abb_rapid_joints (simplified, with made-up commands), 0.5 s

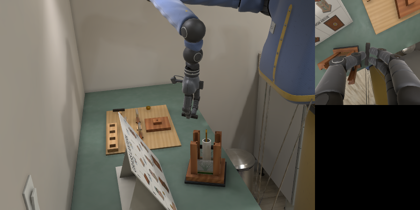R joints 100 14 -107 128 -80 -2 -42, 518 14 221, 5 -10 -99, -43 -90 7, 7, tips 0 -16 176, 15 13 177, -15 13 178. Torso joints 876. Base. Camera 707 1293 850, -4 -91 -41, -100 7 -6
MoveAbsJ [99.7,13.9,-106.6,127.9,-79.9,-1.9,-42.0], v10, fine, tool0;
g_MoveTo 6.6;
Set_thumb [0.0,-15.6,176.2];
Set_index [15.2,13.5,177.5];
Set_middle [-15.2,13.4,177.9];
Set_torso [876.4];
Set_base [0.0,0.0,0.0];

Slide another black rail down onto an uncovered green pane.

MoveAbsJ [106.4,-2.2,-106.9,119.6,-75.1,6.2,-42.4], v300, fine, tool0;
g_MoveTo 0.0;
Set_thumb [0.0,-2.2,170.3];
Set_index [15.2,3.3,173.7];
Set_middle [-15.2,3.0,173.9];
